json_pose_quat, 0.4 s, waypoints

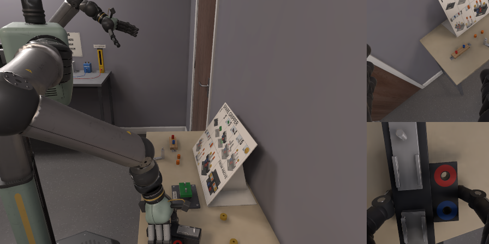R 304 -566 58, 26 -19 -95, -67 -74 -3, 65, tips 0 -44 145, 23 86 141, 0 40 146, -23 83 143. L 449 306 528, 61 -55 -57, -79 -48 -38, 126, tips 0 76 145, 23 -74 147, 0 -74 147, -23 -74 147. Camera 76 -1025 657, 44 80 -41, 88 -47 3
{"right": {"position": [0.304, -0.566, 0.058], "rotation": [0.043, 0.920, -0.356, 0.158], "gripper": 0.065, "thumb": [0.000, -0.044, 0.145], "index": [0.023, 0.086, 0.141], "middle": [0.000, 0.040, 0.146], "ring": [-0.023, 0.083, 0.143]}, "left": {"position": [0.449, 0.306, 0.528], "rotation": [0.060, 0.727, -0.505, 0.462], "gripper": 0.126, "thumb": [0.000, 0.076, 0.145], "index": [0.023, -0.074, 0.147], "middle": [0.000, -0.074, 0.147], "ring": [-0.023, -0.074, 0.147]}}

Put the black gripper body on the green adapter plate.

{"right": {"position": [0.356, -0.491, 0.097], "rotation": [0.036, 0.805, -0.569, 0.166], "gripper": 0.051, "thumb": [0.000, -0.003, 0.133], "index": [0.023, 0.082, 0.144], "middle": [0.000, -0.018, 0.118], "ring": [-0.023, 0.079, 0.145]}, "left": {"position": [0.449, 0.307, 0.528], "rotation": [0.061, 0.727, -0.504, 0.463]}}
